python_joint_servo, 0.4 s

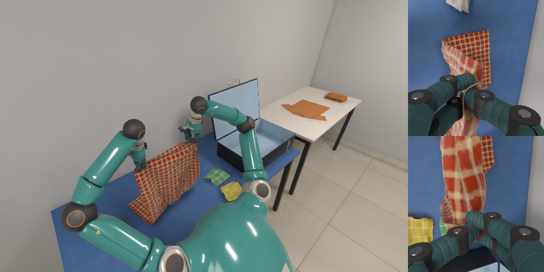R joints 156 64 -68 93 -67 114 -111, 442 -133 445, 34 -1 -94, 94 2 34, 0, tips 0 -3 143, 12 -2 145, -12 7 148. L joints 155 68 -67 95 -66 114 69, 439 150 443, 34 -1 -94, 94 0 34, 0, tips 0 -8 140, 12 -9 149, -12 -4 148. Torso joints 365. Base. Camera -222 329 1011, 64 -53 -56, -65 -76 -1
right.servo_j([2.726, 1.123, -1.190, 1.628, -1.170, 1.986, -1.945])
right.gripper.move(0.000)
right.move_thumb(0.000, -0.003, 0.143)
right.move_index(0.012, -0.002, 0.145)
right.move_middle(-0.012, 0.007, 0.148)
left.servo_j([2.714, 1.179, -1.177, 1.661, -1.157, 1.986, 1.199])
left.gripper.move(0.000)
left.move_thumb(0.000, -0.008, 0.140)
left.move_index(0.012, -0.009, 0.149)
left.move_middle(-0.012, -0.004, 0.148)
torso.move(0.365)
base.move(0.000, 0.000, 0.000)

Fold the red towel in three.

right.servo_j([2.638, 1.026, -1.292, 1.330, -1.252, 1.961, -2.318])
right.move_thumb(0.000, 0.024, 0.124)
right.move_index(0.012, -0.024, 0.131)
right.move_middle(-0.012, -0.023, 0.131)
left.servo_j([2.662, 1.079, -1.232, 1.437, -1.192, 1.997, 1.174])
left.move_thumb(0.000, -0.028, 0.124)
left.move_index(0.012, 0.021, 0.131)
left.move_middle(-0.012, 0.024, 0.130)
torso.move(0.367)
